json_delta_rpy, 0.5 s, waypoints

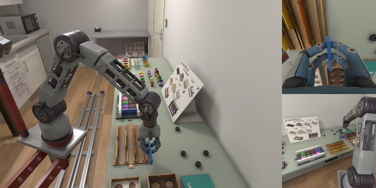R 326 -560 77, 1 0 -100, 40 -92 1, 4, tips 18 -10 146, 18 9 146, -18 11 146, -18 -9 146. Base. Camera -228 -739 708, 80 32 -50, 36 -93 -1

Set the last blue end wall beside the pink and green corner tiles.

{"arm": {"position": {"x": 90.4, "y": 58.5, "z": 61.8}, "rotation": {"roll": 0.2, "pitch": 0.3, "yaw": -16.5}, "grip": 0.00, "thumb": {"thumb_x": 0.2, "thumb_y": 18.0, "thumb_z": -9.5}, "index": {"index_x": 0.0, "index_y": -28.2, "index_z": -16.1}, "middle": {"middle_x": 0.0, "middle_y": -27.2, "middle_z": -15.3}, "ring": {"ring_x": 0.0, "ring_y": 28.0, "ring_z": -17.0}}, "base": {"forward": 0.1, "left": 0.1, "turn_left": 0.0}}
